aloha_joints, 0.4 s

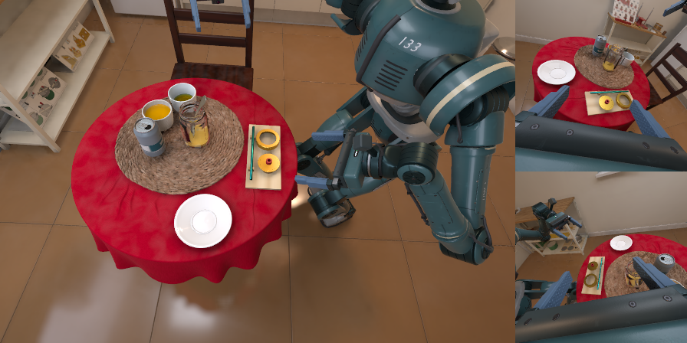R joints 86 62 -63 96 -47 71 -45, 480 -181 321, 13 86 -50, 99 -16 -1, 110. L joints 10 47 8 142 -106 74 7, 396 182 206, 60 -63 -49, -68 -73 11, 110. Torso joints 260. Base. Camera 656 457 706, -23 -47 -85, -93 36 5
[0.175, 0.819, 0.145, 2.477, -1.842, 1.289, 0.116, 1.00, 1.507, 1.079, -1.101, 1.671, -0.814, 1.230, -0.789, 1.00, 0.260, 0.000, 0.000, 0.000]

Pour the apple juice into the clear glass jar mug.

[0.175, 0.819, 0.146, 2.477, -1.841, 1.289, 0.116, 1.00, 1.507, 1.079, -1.101, 1.672, -0.814, 1.230, -0.789, 1.00, 0.260, 0.010, -0.045, -0.004]
